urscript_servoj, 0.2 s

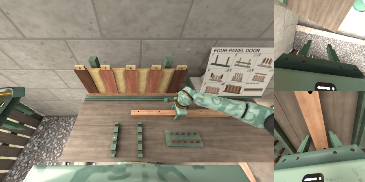R joints 57 50 -81 103 -146 89 -61, 416 -253 15, 0 0 -100, 100 0 0, 61. L joints 121 104 -109 134 -132 119 -89, 284 433 250, 0 1 -100, -98 -19 -1, 52. Torso joints 334. Base. Head 0 51. Camera 143 0 604, 62 0 -78, 0 -100 0
servoj([0.9968, 0.8729, -1.4149, 1.7923, -2.5518, 1.5482, -1.0667]) # right
rq_move(113) # right
servoj([2.1037, 1.8234, -1.9005, 2.3372, -2.3124, 2.0841, -1.5559]) # left
rq_move(134) # left
set_torso([0.334])
set_base([0.000, 0.000, 0.0000])
set_head([-0.0011, 0.8984])

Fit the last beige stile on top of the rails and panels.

servoj([0.9988, 0.8719, -1.4153, 1.7906, -2.5504, 1.5503, -1.0688]) # right
rq_move(239) # right
set_head([-0.0039, 0.8959])
